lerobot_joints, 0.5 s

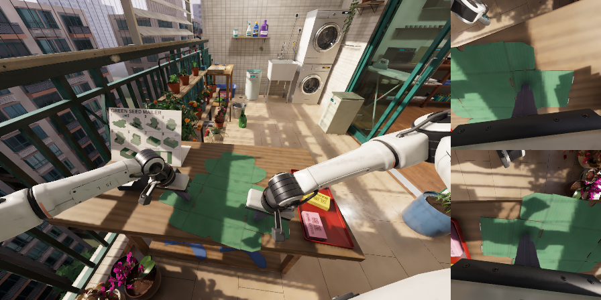R joints 96 54 -125 131 -126 64 -60, 382 -224 838, 28 -2 -96, 52 84 14, 0. L joints 77 19 -93 78 -101 63 -151, 543 11 838, 16 -26 -95, 53 84 -14, 0. Torso joints 383. Base. Head -18 38. Camera 148 -25 1365, 75 -24 -61, -31 -95 0
{"right_j1.pos": 95.6, "right_j2.pos": 54.4, "right_j3.pos": -124.5, "right_j4.pos": 130.8, "right_j5.pos": -125.7, "right_j6.pos": 64.4, "right_j7.pos": -60.1, "right_grip.pos": 0, "left_j1.pos": 76.9, "left_j2.pos": 18.9, "left_j3.pos": -93.3, "left_j4.pos": 77.8, "left_j5.pos": -100.9, "left_j6.pos": 62.5, "left_j7.pos": -151.1, "left_grip.pos": 0, "t1.pos": 382.6, "forward.pos": 0.0, "left.pos": 0.0, "turn_left.pos": 0.0, "pan.pos": -18.0, "tilt.pos": 38.1}

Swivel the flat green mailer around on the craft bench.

{"right_j1.pos": 95.7, "right_j2.pos": 57.1, "right_j3.pos": -122.5, "right_j4.pos": 114.3, "right_j5.pos": -114.4, "right_j6.pos": 53.1, "right_j7.pos": -95.4, "right_grip.pos": 0, "left_j1.pos": 76.9, "left_j2.pos": 18.2, "left_j3.pos": -94.7, "left_j4.pos": 80.1, "left_j5.pos": -107.0, "left_j6.pos": 63.4, "left_j7.pos": -130.4, "left_grip.pos": 0, "t1.pos": 380.5, "forward.pos": 0.0, "left.pos": -0.1, "turn_left.pos": 0.0, "pan.pos": -17.9, "tilt.pos": 38.0}
